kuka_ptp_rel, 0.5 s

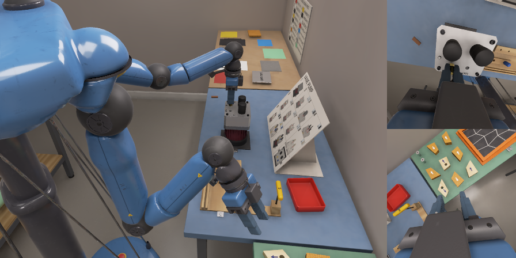R joints 36 -3 146 -19 -114 23, 317 -468 1032, 20 -51 -84, -94 -33 -2, 41. L joints -16 60 44 0 -105 -29, 705 37 1023, 0 0 -100, -71 -71 0, 10. Torso joints 685. Base. Camera -71 -723 1650, 48 65 -59, 79 -61 -3

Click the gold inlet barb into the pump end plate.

R: PTP_REL {A1 -0.40, A2 0.26, A3 -0.42, A4 -0.30, A5 -0.01, A6 0.19}
L: PTP_REL {A1 0.07, A2 0.50, A3 -3.79, A4 0.04, A5 3.15, A6 -0.05}
L: GRIP(0.0)
